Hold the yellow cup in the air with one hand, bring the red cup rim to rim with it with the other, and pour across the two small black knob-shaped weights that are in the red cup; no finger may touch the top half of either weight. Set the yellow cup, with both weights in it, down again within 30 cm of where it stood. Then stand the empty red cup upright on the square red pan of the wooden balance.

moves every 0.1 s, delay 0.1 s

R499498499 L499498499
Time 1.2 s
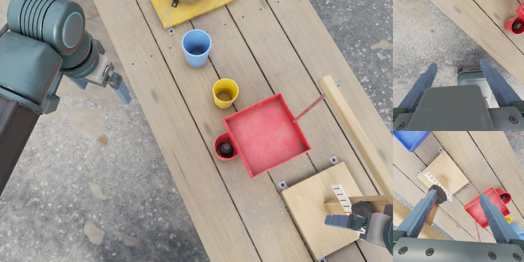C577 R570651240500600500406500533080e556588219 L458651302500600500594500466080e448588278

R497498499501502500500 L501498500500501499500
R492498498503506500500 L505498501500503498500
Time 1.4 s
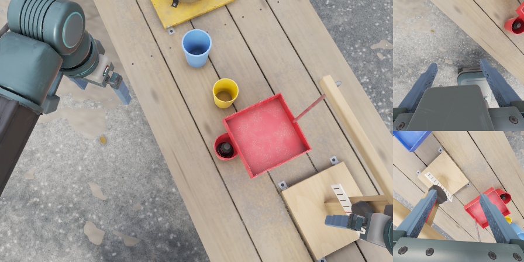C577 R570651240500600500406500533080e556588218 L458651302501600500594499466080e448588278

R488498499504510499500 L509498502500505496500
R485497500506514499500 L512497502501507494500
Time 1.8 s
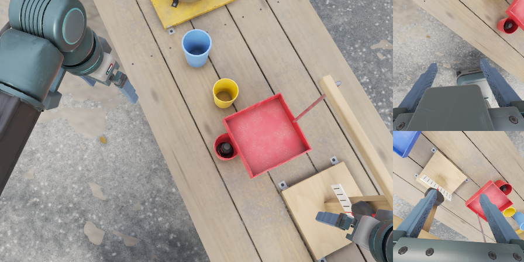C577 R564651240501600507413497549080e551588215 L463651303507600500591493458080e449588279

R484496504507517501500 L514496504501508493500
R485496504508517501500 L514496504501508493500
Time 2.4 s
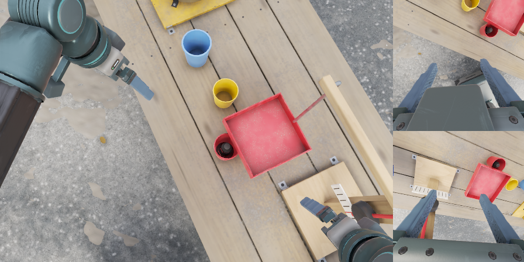C577 R554650244503597523441483579080e540588207 L473650306524597500578480441080e448588282

R487494506508516504500 L513494503502508493500
R488494506507515504500 L512494504503507493500
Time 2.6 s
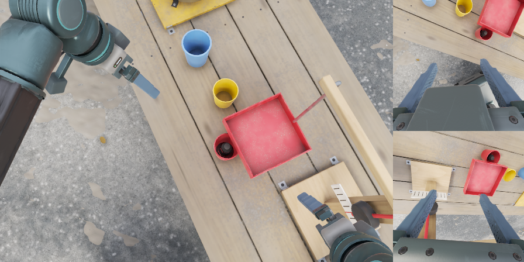C577 R552649245503596528449478583080e538588206 L475649307528596500575478438080e448588283

R488494507507515505500 L512494504503507493500
R488493507508516506500 L513493503503507493500
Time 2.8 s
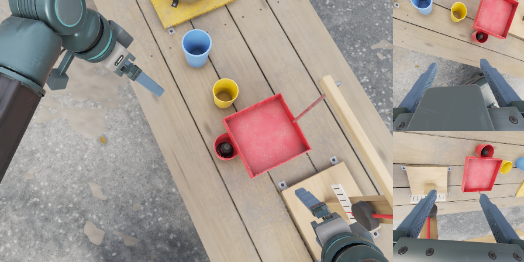C577 R549648246503595532460472587080e536588204 L478648308533594500570476433080e448588284

R489492507508516506500 L513493504503507494500
R489492506507516506500 L512492504503507494500
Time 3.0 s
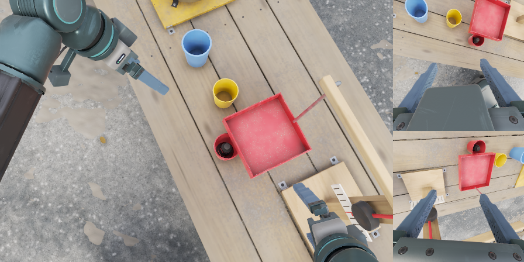C577 R547647248504593537472465589080e533589203 L481647309538593500565474429080e448589284

R489492507507515506500 L512492504503506493500
R489492507507515507500 L511492504503506493500
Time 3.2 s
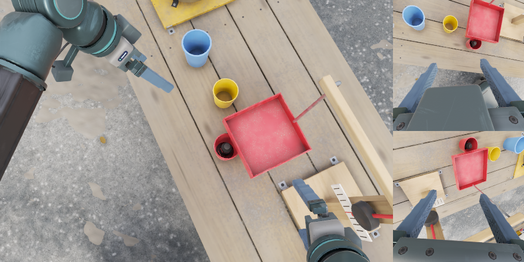C577 R545646250504591542485459590080e531588201 L484646310542591500560472425080e448588286

R489492507508515508500 L511492504504506494500
R490491507508514508500 L511491504504506494500
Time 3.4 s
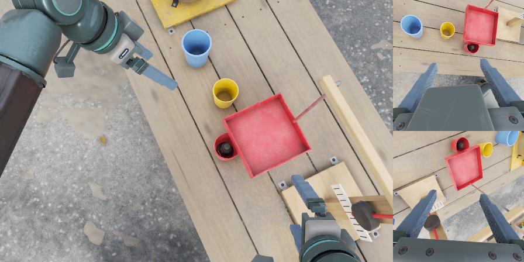C577 R542644251504589546498454589080e529589200 L486644311546589500555471422080e448589287

R490491507507514508500 L511490504504506493500
R490491507507514508500 L511490504504506493500
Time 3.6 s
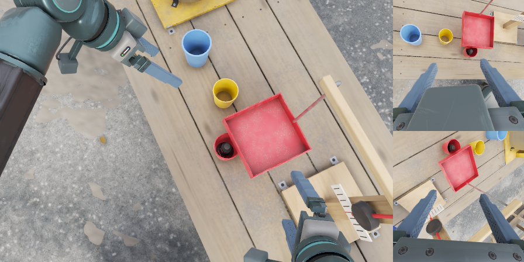C577 R540643253504586551510449586080e527589199 L489643312551586501550471418080e448589287

R490490507507514509500 L510491504504505494500
R490490507507514509500 L510490504505505494500
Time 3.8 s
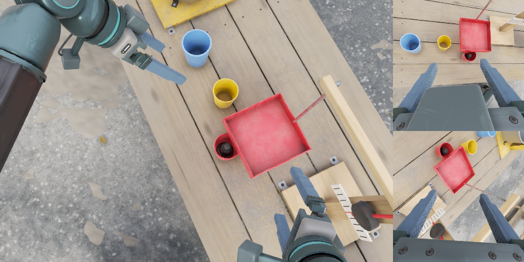C577 R538641255504584555523446581080e525589198 L491641313555584501545471415080e448589288

R491490507507514509500 L510490504505505494500
R491490507508513510500 L510490504504505494500
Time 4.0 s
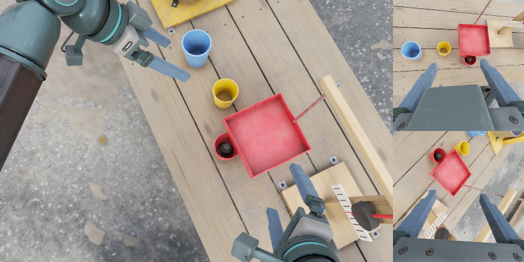C577 R536640257505581558535444575080e523588197 L494639314559581502541473413080e448588289

R491489507508513510500 L510489505505505494500
R492489506507513510500 L509489505505505494500
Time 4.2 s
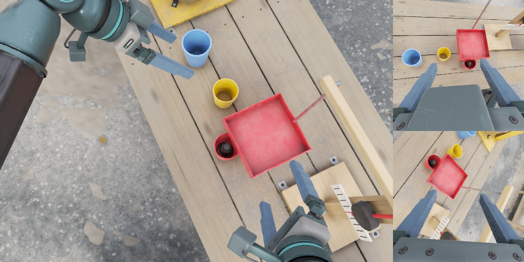C577 R534638258505578562547443568080e521588197 L496638315562578502536474411080e448588290

R491489506507513511500 L508489504505504494500
R492489506507512512500 L509489504505504494500
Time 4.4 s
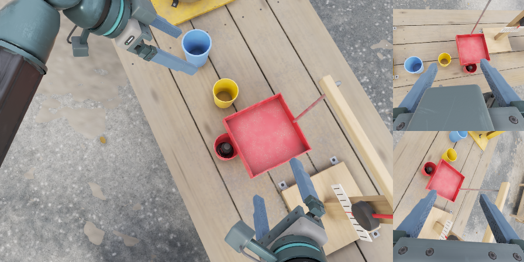C577 R532636260505575566558444559080e519588196 L498636316566575503532475408080e448588291

R492489506507512512500 L509489504505504494500
R492489506507512511500 L508489505505504494500
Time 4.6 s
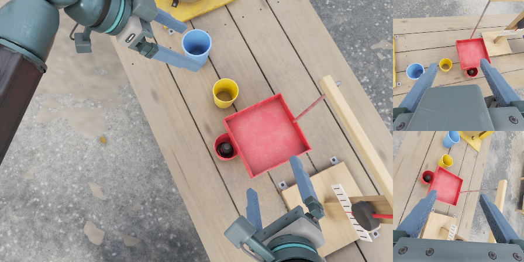C577 R531634262505572569568447551080e518588195 L500634317569572503528478407080e448588291

R492488506507512511500 L508488505505504494500
R492488506507511512500 L508488505506504494500
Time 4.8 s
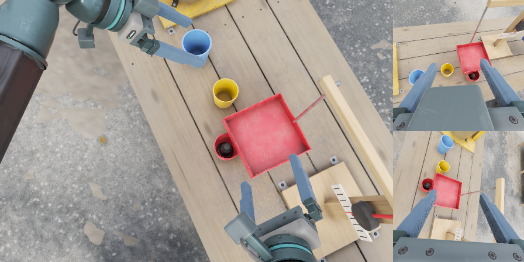C577 R529632263505569572577451541080e516588195 L502632319572569504524480405080e448588292

R493488506507511513500 L507488505506503494500
R493488505507511513500 L507488505505503494500
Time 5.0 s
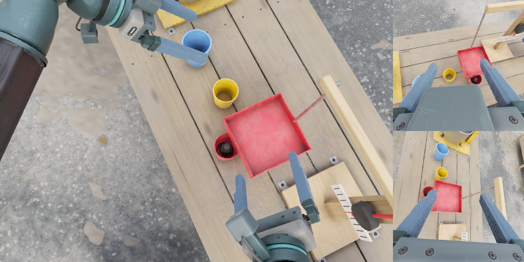C577 R527629265505565576586459529080e514588194 L504629320576565505520484403080e448588293

R493488504507511513500 L507488505505503494500
R493488504507510513500 L507488505506503494500
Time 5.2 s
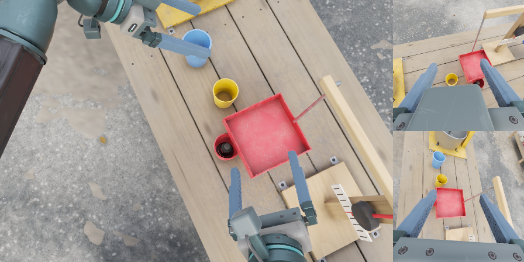C577 R526627266506561579592466520080e513588193 L506627322579561505517487402080e448588294

R493488505507510513500 L506487505506503494500
R493488504507510513500 L506487505506503494500
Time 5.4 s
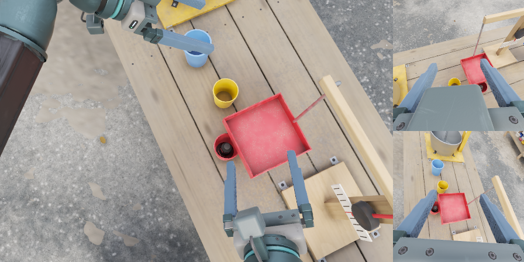C577 R524625268506558582596475511080e512588193 L507625323582557506514491401080e447588295

R493487504507510514500 L506488505506502495500
R494487503507509514500 L506488505506502495500
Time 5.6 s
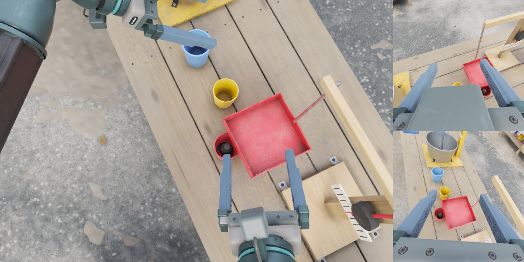C577 R523623268506555583598482504080e511588192 L508623324583555507512494401080e447588296

R495489502506508512500 L505488504505502495500
R496491502505506509500 L503490503504501496500
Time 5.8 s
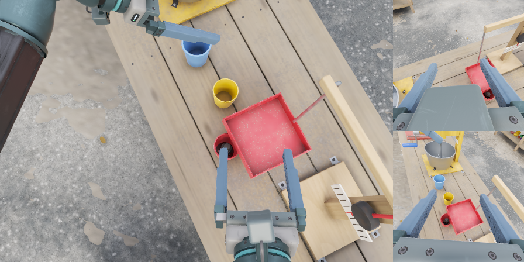C577 R522620269507551586600495495080e509588192 L510620326586550508510498401080e447588297

R497494501503503506500 L502493502
L501496500501500499500
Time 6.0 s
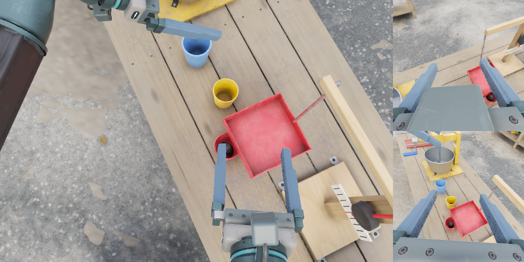C577 R521619270507549587600499493080e509588191 L510619326587549509510500400080e447588297

hold
hold
hold
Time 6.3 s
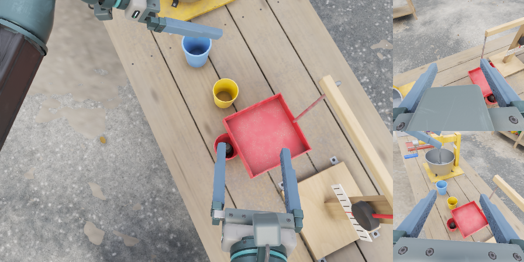C577 R521619270506549587600500493080e509588191 L510619326587549509510500400080e447588297

hold
R499498499
R499497498 L499497498
hold
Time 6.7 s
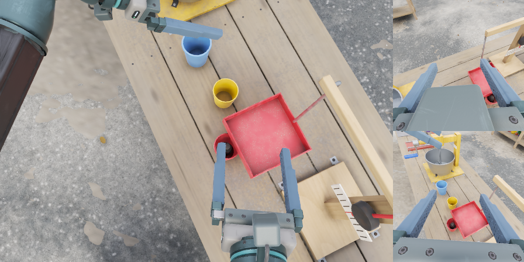C577 R521619270506549587600500493080e509588191 L510619326587549509510500400080e447588297

hold
L500498499
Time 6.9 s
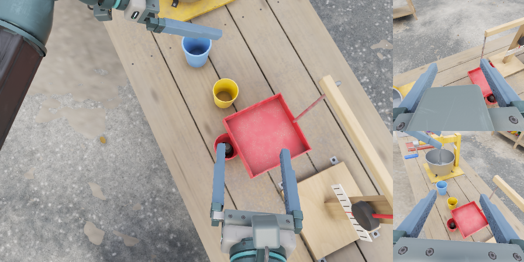C577 R521619270506548587600500493080e508588191 L510619326587548509510500400080e447588297

hold
R499498499
R495498501
R492498503
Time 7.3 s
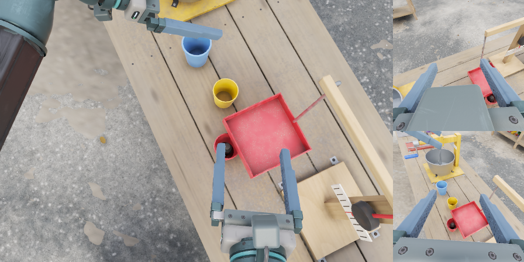C577 R521619270506548587600500493080e508588191 L510619326587548509510500400080e447588297

R494498502
hold
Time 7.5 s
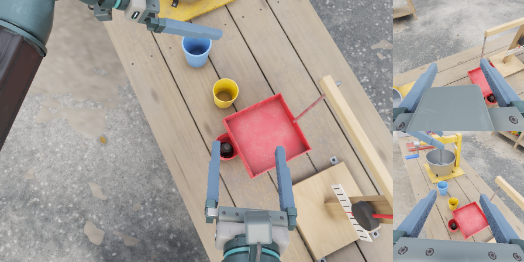C577 R519619271506548587600500493080e507588192 L510619326587548509510500400080e447588297

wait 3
R500499499
R500502499e499504501 L500501499e500504502
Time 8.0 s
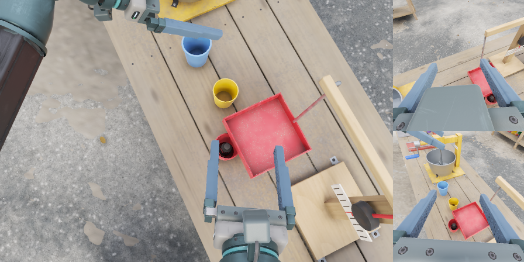C577 R519619271506549587600500493080e507588192 L510619326587548509510500400080e447588297

R500505499e499508500 L500505499e500508502
R499509499e499512500 L500509499e500512502
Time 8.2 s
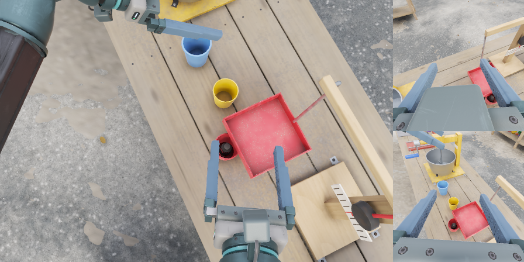C577 R519620271506549587600500493080e507589192 L510620326587548509510500400080e447589297

R499512499e499515500 L499512499e500515501
R500516499e499518501 L499516499e500518501
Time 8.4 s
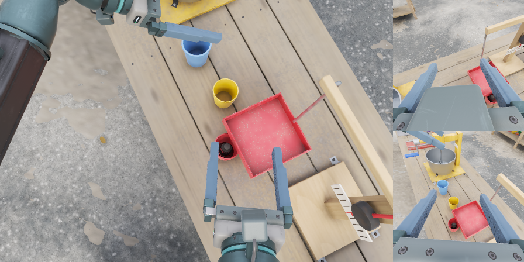C577 R519623271506549587600500493080e507591192 L510623326587548509510500400080e447591297

R500519499e500520501 L500519499e500520502
R500522499e500521502 L500522499e501521502
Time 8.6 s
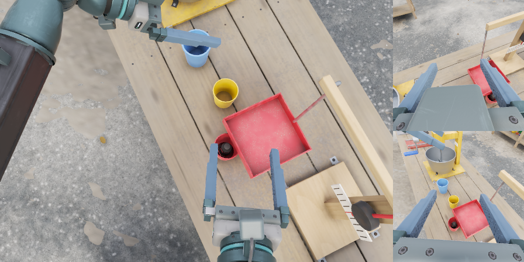C577 R519627271506549587600500493080e507595192 L510627326587549509510500400080e447595297

R500525499e500522502 L500525499e502522502
R500525499e500522502 L500525499e502522502
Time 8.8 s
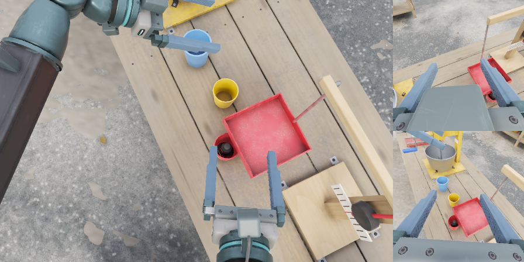C577 R519632271506549587600500493080e507600192 L510632326587549509510500400080e447600297

R499524499e499522502 L500523499e501522502
R499523499e499522501 L499522499e500522501
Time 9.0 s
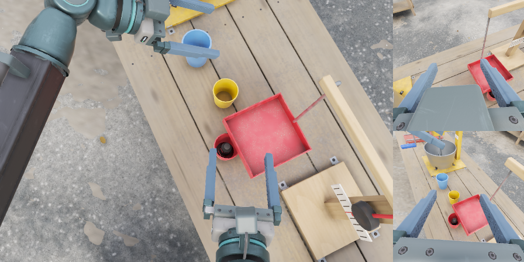C577 R519638271506550586600500493080e507605193 L510638326586550509510500400080e448605297

R500522499e499522501 L499521499e500522501
R500523499e500522501 L500523499e501522501
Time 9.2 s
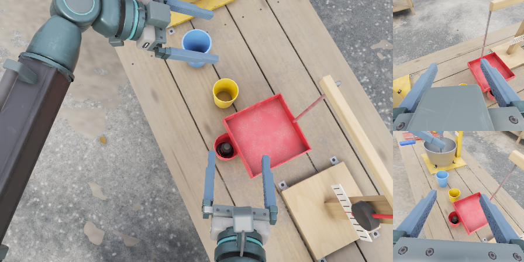C577 R518643271506550586600500493080e507610193 L510643326586550509510500400080e448610297

R500523499e500522501 L500523499e501522502
R500522499e499522501 L500522499e500522501
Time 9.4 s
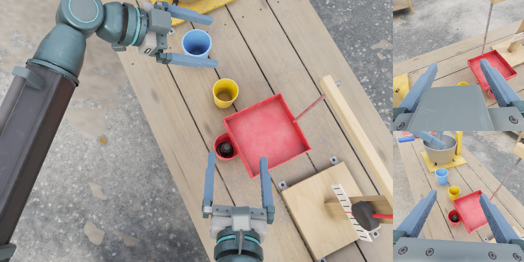C577 R519648271506550586600500493080e507615193 L510648326586550509510500400080e448615297

R500522499e499522501 L499522499e500522501
R500523499e499522501 L499522499e500522501
